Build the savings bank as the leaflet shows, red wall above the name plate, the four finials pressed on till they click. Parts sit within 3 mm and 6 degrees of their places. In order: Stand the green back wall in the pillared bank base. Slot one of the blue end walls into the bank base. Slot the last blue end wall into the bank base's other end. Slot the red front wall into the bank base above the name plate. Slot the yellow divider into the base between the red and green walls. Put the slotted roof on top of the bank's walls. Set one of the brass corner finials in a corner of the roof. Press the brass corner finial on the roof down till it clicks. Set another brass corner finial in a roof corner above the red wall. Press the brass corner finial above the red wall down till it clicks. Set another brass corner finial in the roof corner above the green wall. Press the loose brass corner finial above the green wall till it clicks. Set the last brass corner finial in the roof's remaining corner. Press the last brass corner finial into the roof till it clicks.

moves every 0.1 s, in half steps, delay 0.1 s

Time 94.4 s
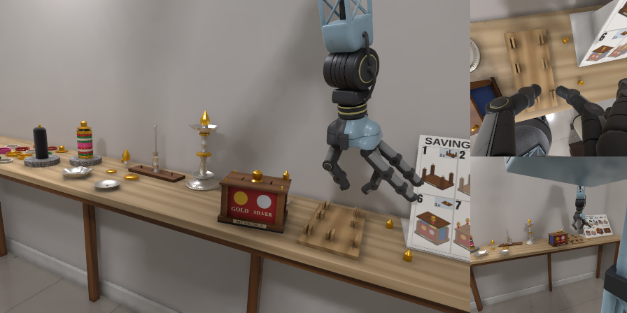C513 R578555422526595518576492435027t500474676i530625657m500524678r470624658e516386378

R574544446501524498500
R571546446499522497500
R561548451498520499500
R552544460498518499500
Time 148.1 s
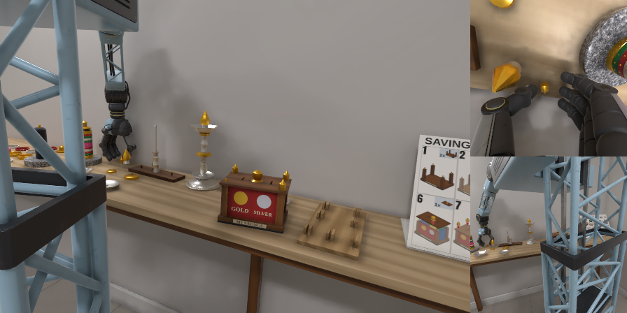C513 R373583572496599514404493527040t500467676i530531678m500531678r470531678e403438479

R501514498
R501510498
hold
Rt500499501
Rt500498501
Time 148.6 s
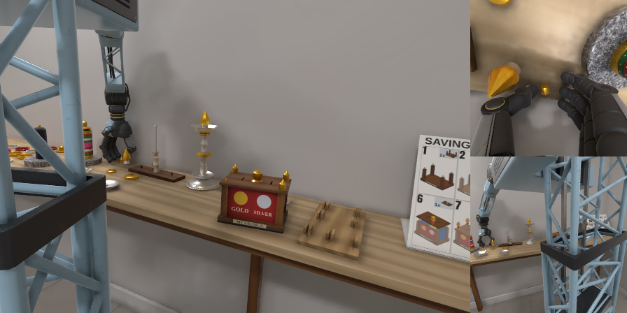C513 R373584572497599514404493527039t500468675i530531678m500531678r470531678e402441479

Rt500500501i500498500m500499500r500498500
R500506500t500504500i500494500m500495500r500495500
R500502500t500507500i500491500m500492500r500491500
Rt500511500i500489500m500489500r500489500
Rt500511500i500489500m500490500r500490500
Rt500502500i500497500m500499500r500499500
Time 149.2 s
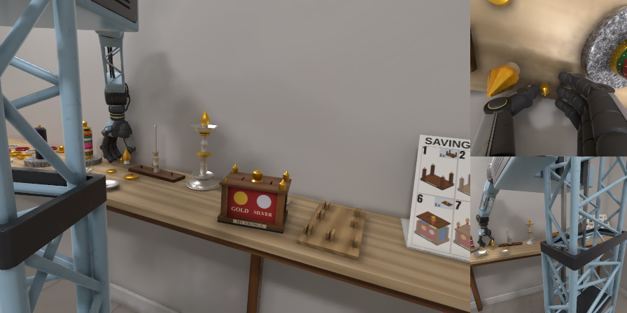C513 R373584572496599514404493527027t500473676i530525678m500524678r470524678e402441479

Rt500505499i500495499m500498499r500497499
Rt500507498i500494499m500496499r500496499
Ri500494499
Ri500495499r500496499
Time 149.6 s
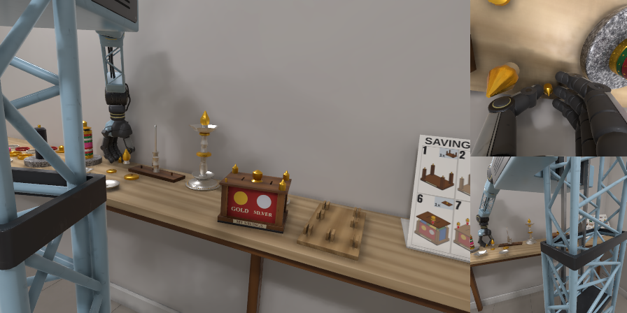C513 R373584572496599514404492527016t500480675i530520678m500519677r470519678e403441479

Rt500505498m500495499r500497499
Rm500494499
hold
Rt500504499m500494498r500499500
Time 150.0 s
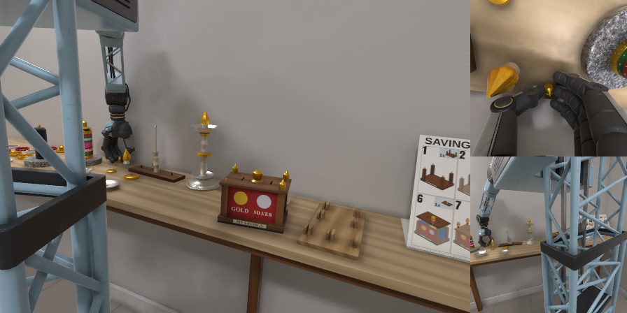C513 R373584572496599514404492527013t500482674i530516677m500519678r470514677e403441479

R501500498
R501494498
R501486498t500503500i500499500m500495499
R499478497t500501500m500496499r500501501
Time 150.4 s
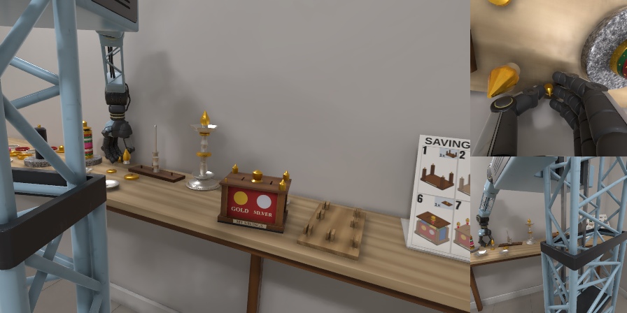C513 R373584572496599514404493527013t500482675i530515677m500519678r470514677e403440479

R498472496t500500501i500500501r500502501
R498474496t500500499
R498482496t500502499r500500501
R499492497i500499500
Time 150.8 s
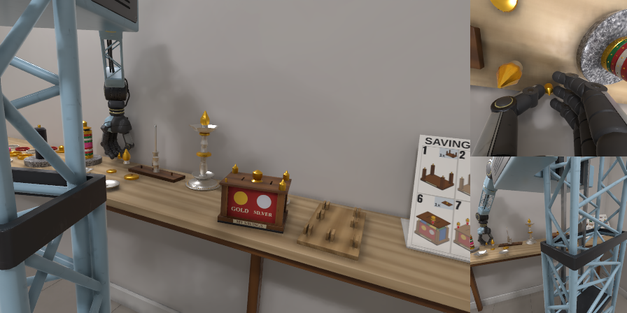C513 R373579572496599514404493527014t500481676i530515678m500518678r470515677e403434479

R500496500
hold
hold
R500488500500498500500
R501474498501494498500r500500499
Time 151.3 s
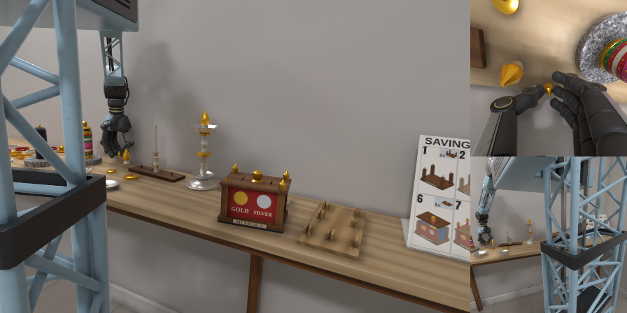C513 R372578571496599514404493527014t500481675i530514678m500518678r470515678e402433479

R502450494502490497500t500502500
R505434484503488495500
R510418471504484493500m500496499
R515416452505480492500
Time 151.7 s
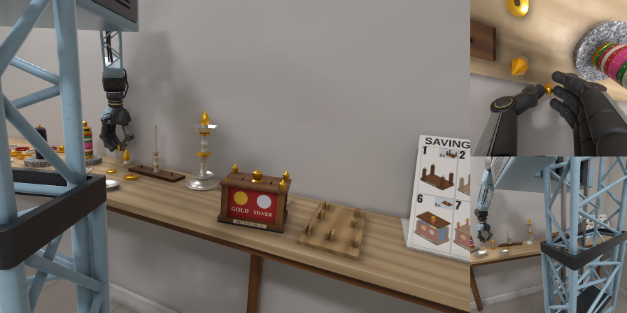C513 R373568570498599516402494521014t500481676i530514678m500518678r470514677e402421478

R521422435507476490500
R526436419505472489500t500503499
R530454407503470488500
R534470400503470485500
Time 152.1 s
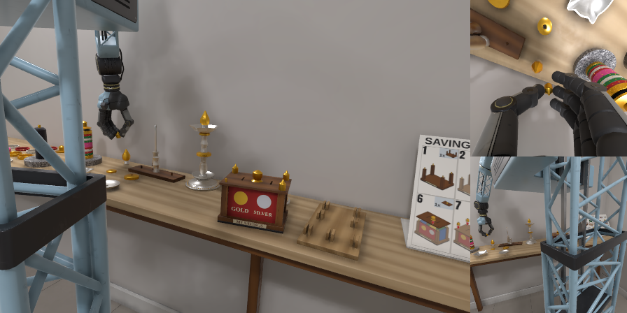C513 R377552557501598521400500503014t500481676i530514678m500518678r470514677e401395472

R541480400503470485500
R546484404502470487500
R556488407499470487500
R565490411499470487500
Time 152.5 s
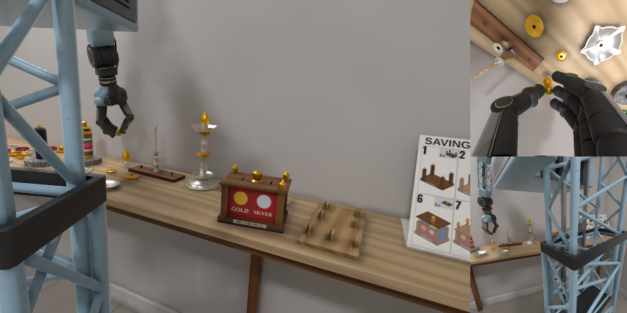C513 R386547535505597525403510480014t500481676i530514678m500518678r470514677e395378464

R567492415497470486500t500502499
R570494419497470486500
R575494422496468488500
R576496423495468490500
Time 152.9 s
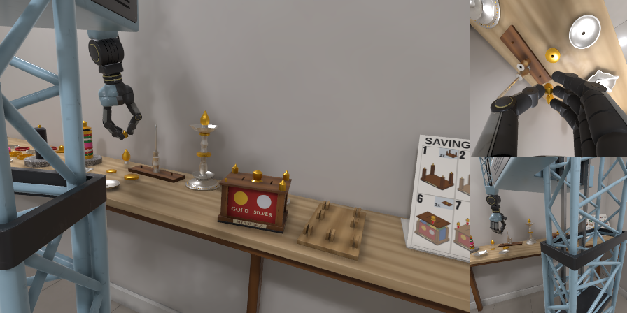C513 R403545515508596526413520455014t500481676i530514678m500518678r470514677e390369456

R580496425494470491500t500503499m500495499r500499500
R580496425491470492500t500504499
R580498428490470493500
R583498432490470493500
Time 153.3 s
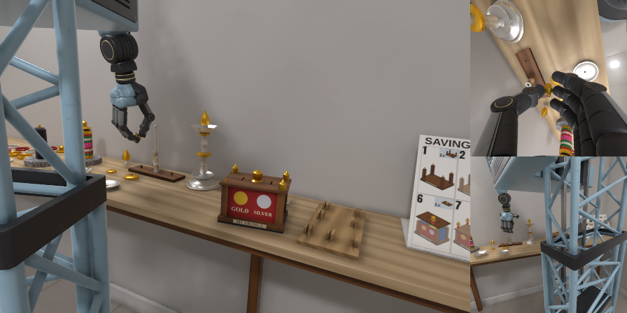C513 R418544501509597524425522437014t500481676i530514678m500518678r470514677e390367455

R584498433489468495500t500502499
R584498433489468498500t500501500m500496499r500501501
R587498433488468500500
R587498433488468500500t500501500
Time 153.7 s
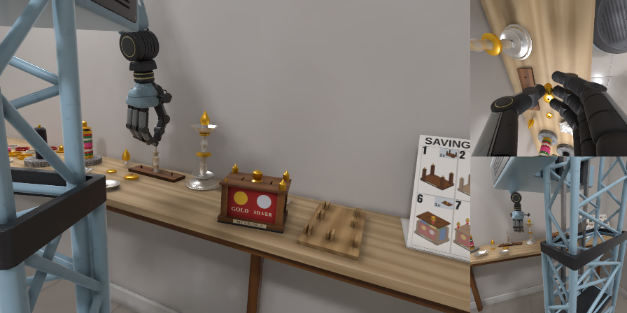C513 R436543486506598519444519420014t500481676i530514678m500518679r470514677e397366457

R586500434487468501500i500501500m500497499
R585500436487470501500
R588502435486468503500
R589502434485468505500t500501500
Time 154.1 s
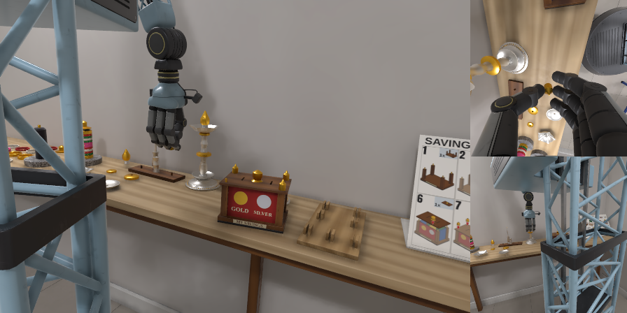C513 R457543470502599510468510406014t500480676i530515678m500518679r470515678e415368461

R588502435487468506500
R587502437486468507500
R585506436486468507500m500498499
R586508434487468508500
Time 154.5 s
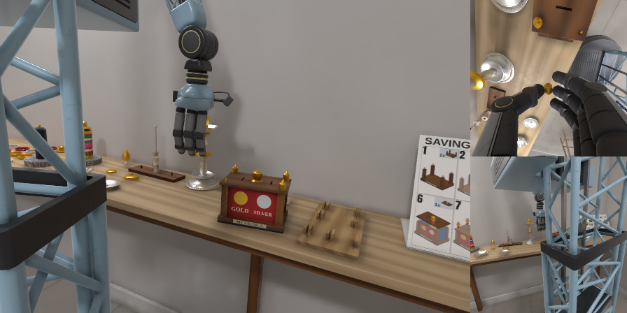C513 R474544457496600501489501401014t500480676i530515678m500518679r470515678e428370463

R580512440489470510500
R572514449489474510500
R551520462491480506500
R533524476495486504500
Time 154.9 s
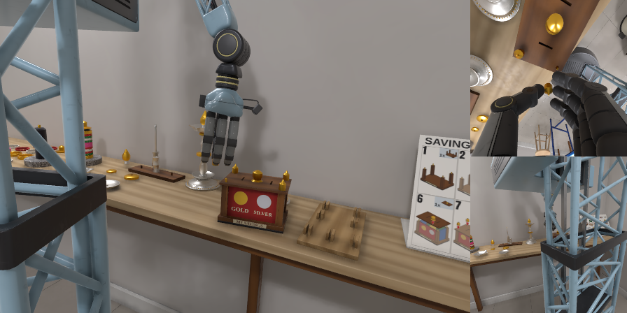C513 R492546444490599491512493401014t500480676i530515678m500518679r470515678e443377466

R517524489
R505518496
R500510500
hold
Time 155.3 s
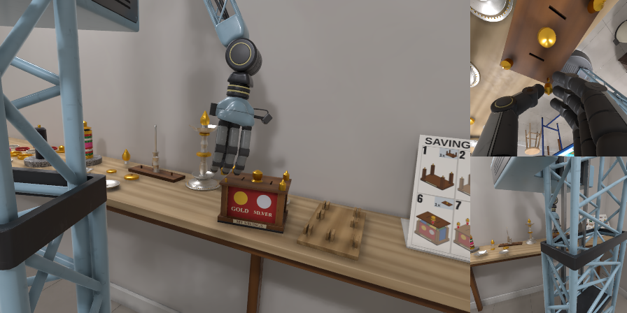C513 R496551441489599488518491402014t500480676i530515678m500518679r470515678e449383468

hold
hold
hold
R506502499504500501500
R511506498509500501500
